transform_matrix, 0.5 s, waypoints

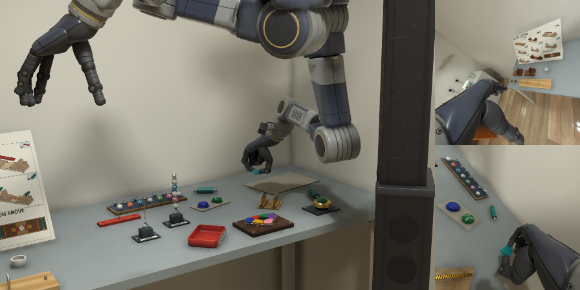R 297 -463 67, 0 0 -100, 91 -42 0, 9, tips 18 29 106, 18 63 108, 7 44 68, -10 41 60, -21 40 54. L 423 396 440, 0 0 -100, -100 0 0, 96, tips 15 12 123, 21 -106 124, 4 -106 125, -13 -107 122, -28 -104 102. Base. Camera -77 1244 586, 27 -93 -24, -96 -27 -3
right matrix: 0.421 0.907 0.000 0.297 0.907 -0.421 -0.004 -0.463 -0.003 0.002 -1.000 0.067; gripper: 0.009; thumb: 0.018 0.029 0.106; index: 0.018 0.063 0.108; middle: 0.007 0.044 0.068; ring: -0.010 0.041 0.060; little: -0.021 0.040 0.054
left matrix: 0.000 -1.000 -0.002 0.423 -1.000 0.000 0.002 0.396 -0.002 0.002 -1.000 0.440; gripper: 0.096; thumb: 0.015 0.012 0.123; index: 0.021 -0.106 0.124; middle: 0.004 -0.106 0.125; ring: -0.013 -0.107 0.122; little: -0.028 -0.104 0.102
base: 0.000 0.000 0.000

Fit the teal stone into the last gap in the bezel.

right matrix: 0.059 0.998 0.000 0.284 0.998 -0.059 -0.001 -0.415 -0.001 0.000 -1.000 0.073; gripper: 0.006; thumb: 0.017 0.031 0.106; index: 0.018 0.059 0.106; little: -0.021 0.040 0.055
left matrix: 0.000 -1.000 -0.002 0.423 -1.000 0.000 0.003 0.396 -0.003 0.002 -1.000 0.440
